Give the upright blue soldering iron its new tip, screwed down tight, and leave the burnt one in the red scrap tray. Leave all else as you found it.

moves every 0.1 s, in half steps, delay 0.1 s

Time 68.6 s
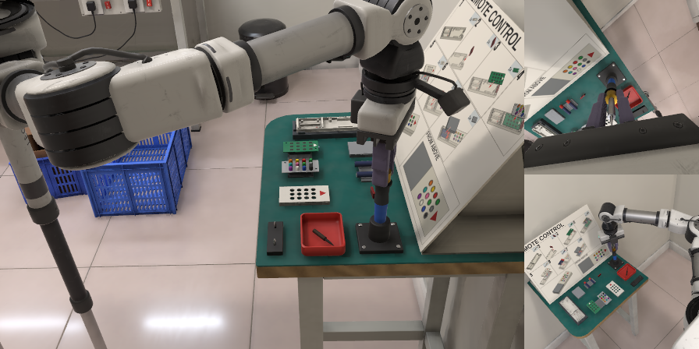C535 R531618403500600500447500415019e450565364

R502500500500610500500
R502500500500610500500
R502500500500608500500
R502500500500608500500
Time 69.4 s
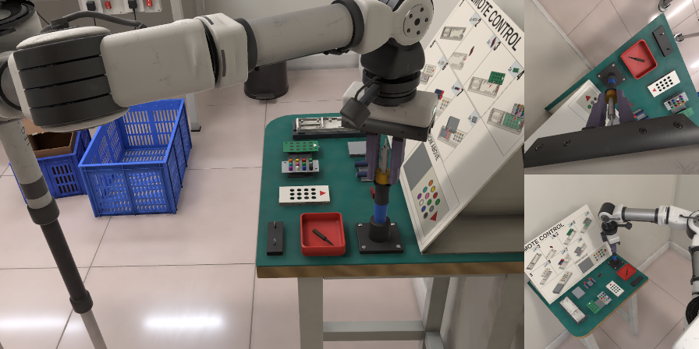C535 R531619403500600500415500553019e449557367

hold
hold
R500500500500500500515
R500500500500500500509
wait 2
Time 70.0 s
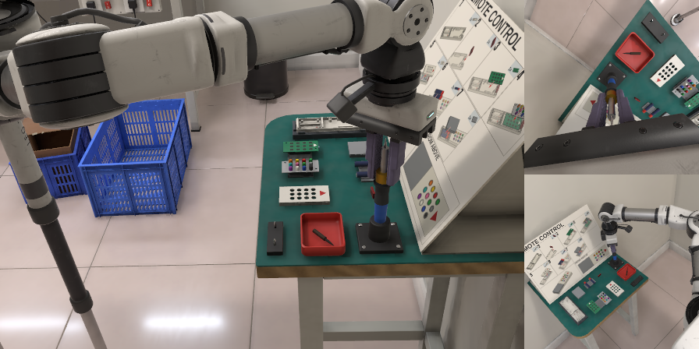C535 R531619403500600500424500565019e449556367

hold
hold
R500500500500496500500
R500500500500464500500
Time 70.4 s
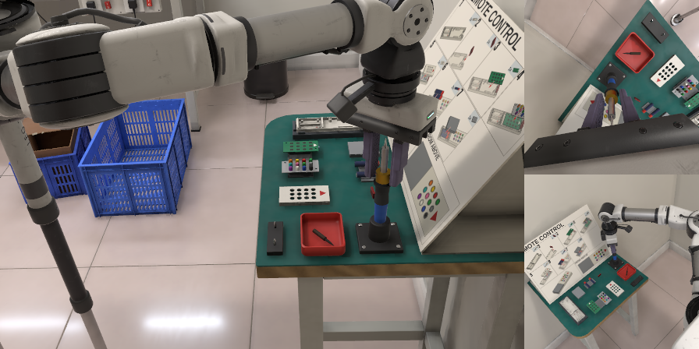C535 R531619403500600500423500564028e449556367

R500500500500422500500
R500500500500398500500
R500502500500392500500
R500500500500392500500
